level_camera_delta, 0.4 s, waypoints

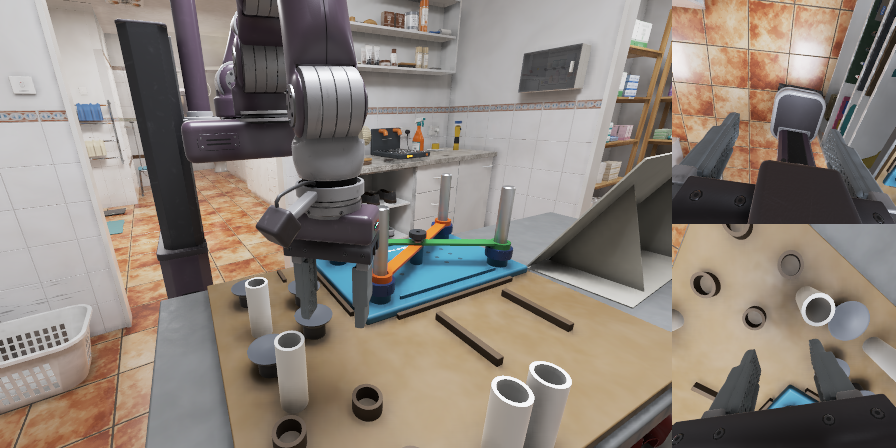R -6 213 317, 1 100 1, -95 1 30, 54. L 37 55 1195, 0 100 0, 43 0 -90, 94. Base. Camera 1192, -1 32 95, 100 2 0

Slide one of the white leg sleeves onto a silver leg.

R449500476499502501500 L499500500500500500500 B500500500
